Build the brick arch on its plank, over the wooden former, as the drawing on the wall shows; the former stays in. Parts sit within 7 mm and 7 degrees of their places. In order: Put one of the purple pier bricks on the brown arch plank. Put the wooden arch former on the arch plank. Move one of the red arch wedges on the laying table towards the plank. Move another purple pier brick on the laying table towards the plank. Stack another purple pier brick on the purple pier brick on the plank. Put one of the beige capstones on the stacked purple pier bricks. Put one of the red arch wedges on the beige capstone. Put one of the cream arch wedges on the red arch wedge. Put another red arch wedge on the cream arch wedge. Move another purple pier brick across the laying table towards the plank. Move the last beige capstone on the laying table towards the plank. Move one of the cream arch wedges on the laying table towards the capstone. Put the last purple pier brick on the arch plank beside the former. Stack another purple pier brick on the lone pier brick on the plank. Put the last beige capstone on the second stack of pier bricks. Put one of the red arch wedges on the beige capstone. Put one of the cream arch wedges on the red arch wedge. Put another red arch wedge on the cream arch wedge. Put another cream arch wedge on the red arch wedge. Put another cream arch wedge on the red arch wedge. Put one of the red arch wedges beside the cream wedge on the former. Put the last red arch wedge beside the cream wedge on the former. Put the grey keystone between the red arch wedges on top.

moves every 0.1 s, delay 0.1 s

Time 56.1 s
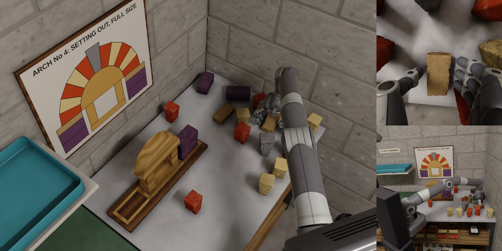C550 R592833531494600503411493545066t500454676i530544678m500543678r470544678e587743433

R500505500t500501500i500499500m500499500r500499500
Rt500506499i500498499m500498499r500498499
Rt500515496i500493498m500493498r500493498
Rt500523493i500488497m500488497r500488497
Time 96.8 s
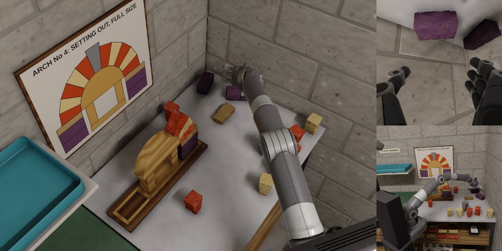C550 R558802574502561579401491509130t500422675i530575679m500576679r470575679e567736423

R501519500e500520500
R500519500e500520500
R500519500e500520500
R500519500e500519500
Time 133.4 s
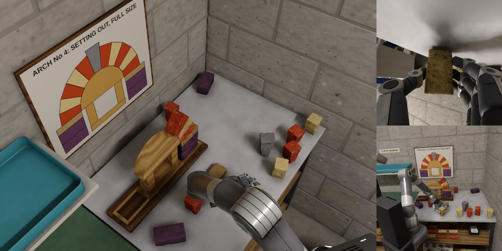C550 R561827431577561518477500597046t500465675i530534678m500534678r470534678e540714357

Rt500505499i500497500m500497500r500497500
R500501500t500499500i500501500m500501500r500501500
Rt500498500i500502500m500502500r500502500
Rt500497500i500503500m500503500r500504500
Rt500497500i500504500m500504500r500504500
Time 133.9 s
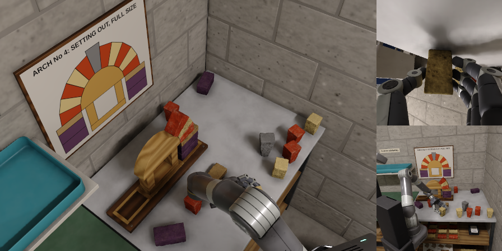C550 R561827431577561518477500597051t500462676i530536678m500536678r470536678e539714357

Rt500492500i500507500m500507500r500507500
Rt500494500
hold
hold
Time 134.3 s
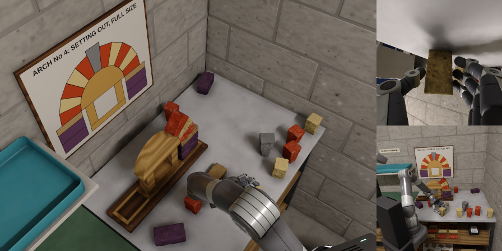C550 R561827431577561518477500597063t500456675i530542678m500542678r470542678e539714357

R500495499
R498489499
R497480499
R495473499
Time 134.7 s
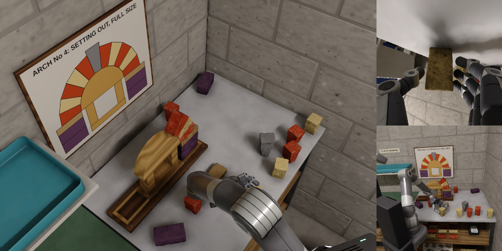C550 R560824430577561518477500597064t500455675i530543678m500543678r470543678e542712356

R493468498
R491466498
R489472498
R486481497
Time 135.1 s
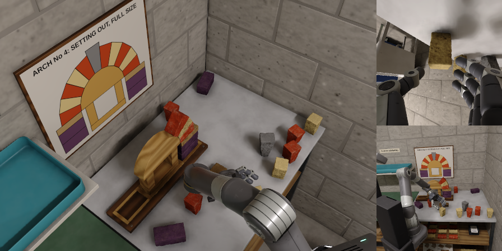C550 R556809429577561518477500597065t500455675i530543678m500543678r470543678e549708352

R489491498
R495497499
R500500500
hold
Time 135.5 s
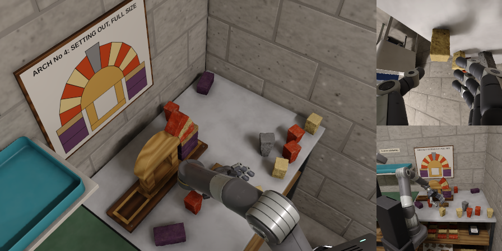C550 R553806429577561518477500597065t500455675i530543678m500543678r470543678e548708351

hold
R503507501e495502499
R507517501
R510526502
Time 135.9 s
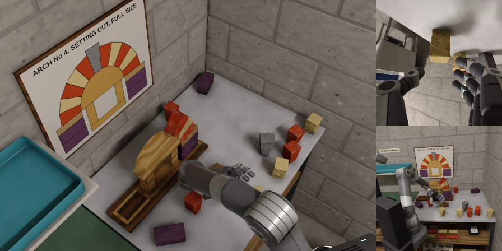C550 R554810429577561518477500597065t500455675i530543678m500543678r470543678e546709352

R512531503
R512531502
R510527501t500501500i500498500m500498500r500498500
R508521501t500510500i500490500m500490500r500490500
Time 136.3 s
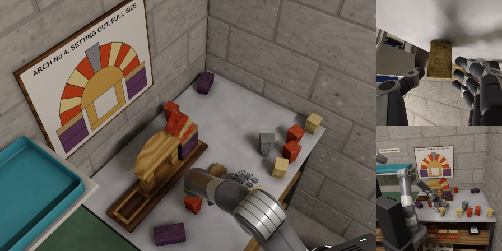C550 R559823430578560518477500597064t500455675i530543678m500543678r470543678e540713356

R506515502t500512500i500488500m500488500r500488500
R503508501t500512500i500489500m500489500r500489500
Rt500502500i500499500m500499500r500499500
R501501499500501501500t500510498i500496499m500496499r500497499
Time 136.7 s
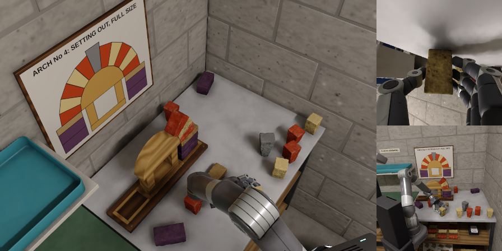C550 R561827430578561518477500597049t500463676i530534678m500534678r470534678e539714357

Rt500518494i500492497m500492497r500492497
R500501500500500500500t500520493i500490497m500490497r500490497
R500495500t500523493i500487497m500487497r500488497
R500486500t500522494
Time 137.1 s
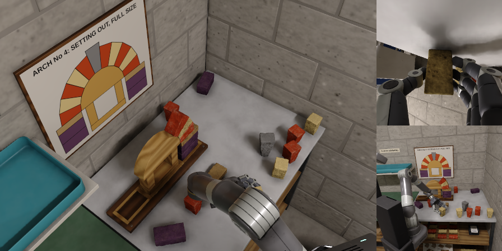C550 R561827430577561518478500598046t500464675i530534678m500534678r470534677e539714357

R495479497500496501500
R486477492500492501500
R474482485500488500500
R463489480500485500500
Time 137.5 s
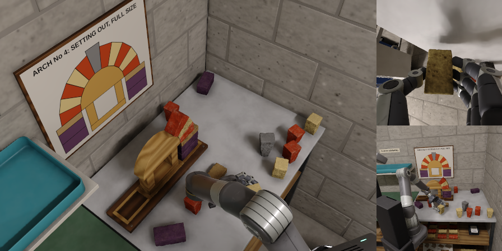C550 R553818426573562529464500593046t500464675i530534678m500534678r470534677e546708350

R461496478500484500500
R466501480500485499500
R477508487500489499500
R488514493500495499500
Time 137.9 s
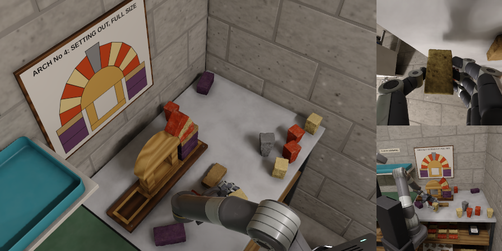C550 R540819419567561542447500585046t500464675i530534678m500534678r470534677e547707344

R496511498500498500500
hold
hold
R500499500
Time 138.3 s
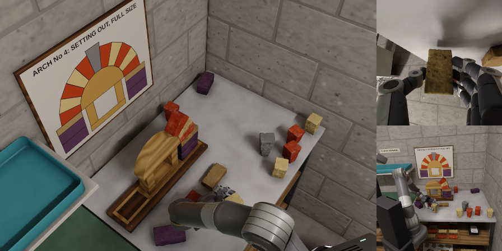C550 R539822419566561543445500584046t500464675i530534678m500534678r470534677e545708344

hold
hold
R500503499
R499507499
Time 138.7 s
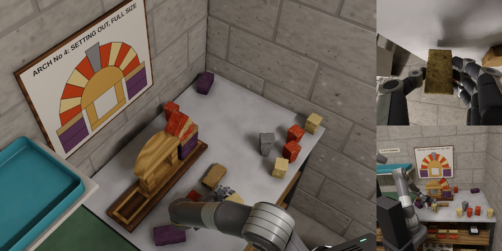C550 R539823419566561543445500584046t500464675i530534678m500534678r470534677e545709344

R500508500500500499500
R500508500
R500507500
R500505500t500517495i500491498m500491498r500491498
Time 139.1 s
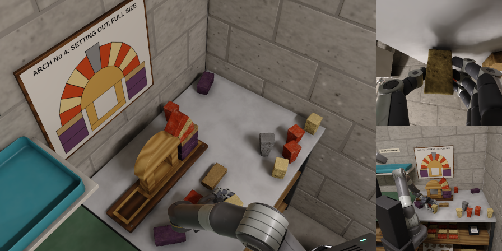C550 R539827419567561543445500584046t500464675i530534678m500534678r470534677e541711345

Rt500506499i500497500m500497500r500497500
R500501500t500499500i500501500m500501500r500501500
Rt500498500i500502500m500502500r500502500
Rt500497500i500503500m500503500r500503500
Rt500497500i500504500m500504500r500504500
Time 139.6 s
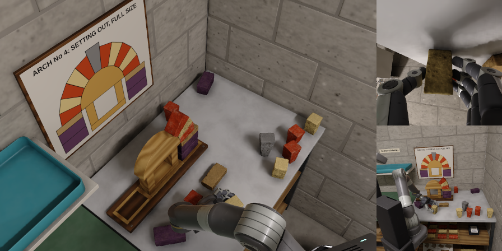C550 R539827419567561543446500584051t500462675i530536678m500536678r470536678e541711345

Rt500492500i500507500m500507500r500507500
Rt500494500
hold
Rm500502500
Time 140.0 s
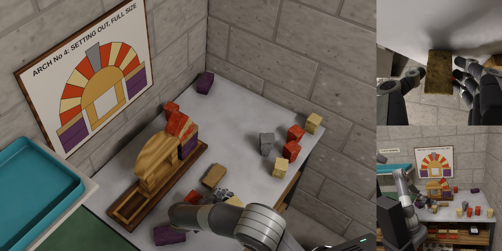C550 R539827419567561543445500584064t500455675i530542678m500542678r470542678e541711345

R499494499i500501500
R498486498
R497475497
R495467497t500497500i500503500m500503500r500503500
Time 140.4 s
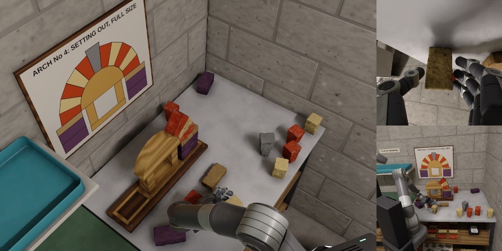C550 R538821418567561543445500584065t500455675i530543678m500543678r470543678e545708344

R494462500502501503500t500489500i500511500m500511500r500511500
R493460506505503506500t500481500i500519500m500519500r500519500
R496467516508504509500t500476500i500524500m500524500r500524500
R498477527510505512500t500472500i500524500m500526500r500521500
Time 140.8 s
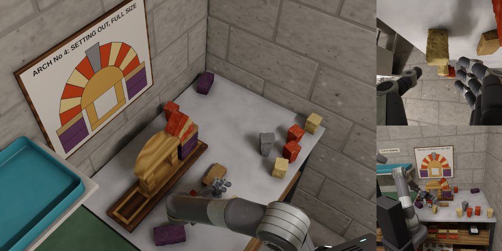C550 R535807420563563545448492585091t500443676i530557678m500557678r470557678e557703343

R499485534511506513500t500474500i500520500m500523500r500525500
R500489537510506514500t500484501m500515500
R500492538510505514500t500492500i500510499m500508499
R501494539510505514500t500495500
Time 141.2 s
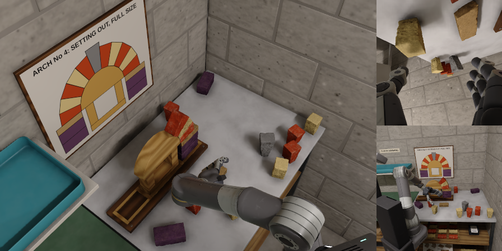C550 R535800437553569550461467586146t500415677i530582678m500584678r470585678e561702345

R501496540510505514500t500496499m500501500
R501499541510505515500t500498499i500501500e498502505
R501500541509505516500
R500500540509505516500
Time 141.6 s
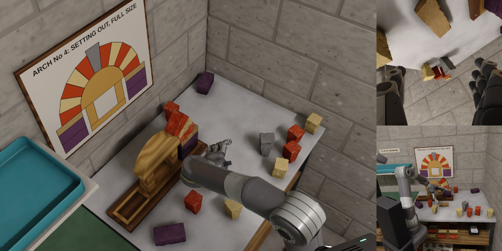C550 R535799453543571555476450583150t500413676i530585678m500586678r470586678e560702348

R501501541509506515500
R501502541508506515500
R500503541508505516500
R501503541508505517500
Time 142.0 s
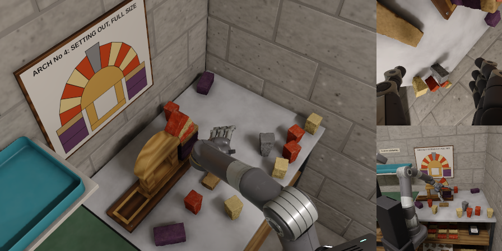C550 R535800471533573561497437577150t500413676i530585678m500585678r470586678e557705354

R500503541508505517500
R500504542507505516500
R499504542507506516500
R499504542507506517500
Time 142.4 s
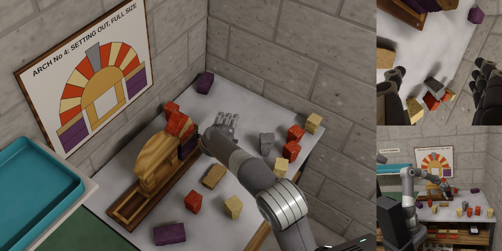C550 R535801492520572567524431568150t500412676i530585678m500585678r470586678e553708363

R497504543506505517500
R496504544506505517500
R495505544506506517500
R493506545505506517500
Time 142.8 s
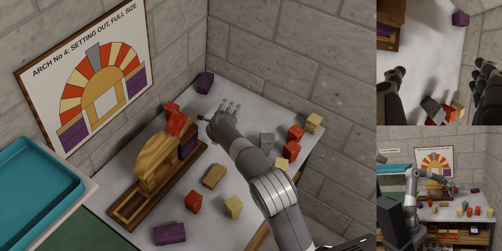C550 R534803509510570571544433560150t500412676i530585678m500585678r470586678e551714375

R492506546505505517500
R492506546505505517500
R491506545505505517500
R490507546505505518500
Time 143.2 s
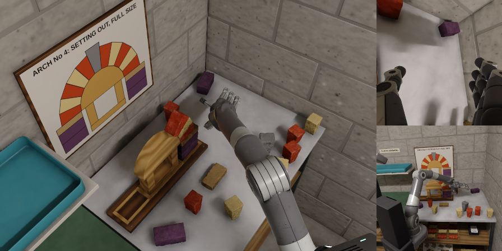C550 R530805529500566575565443551150t500412676i530585678m500585678r470586678e553722391

R489507547504505518500
R489507547503505518500
R489507547504505518500
R489508548504505518500
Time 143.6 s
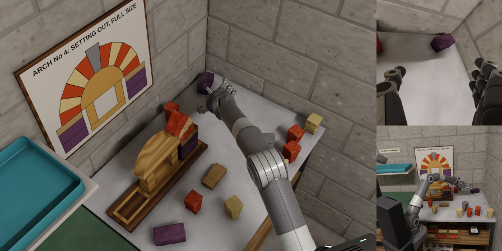C550 R525808553488560579584463540150t500412676i530585678m500585678r470586678e557736407

R489508546503504517500
R490508544503503516500
R492506538503503514500
R493506529502502511500
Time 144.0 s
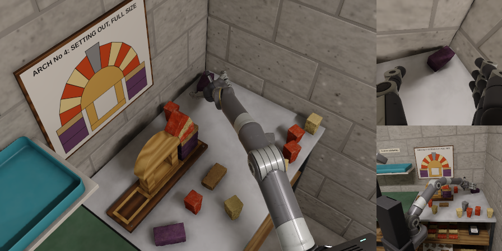C550 R521811570481555582592480534150t500412676i530585678m500585678r470586678e561756422

R496503516
R498501506501500502500
R499500501501500501500
hold
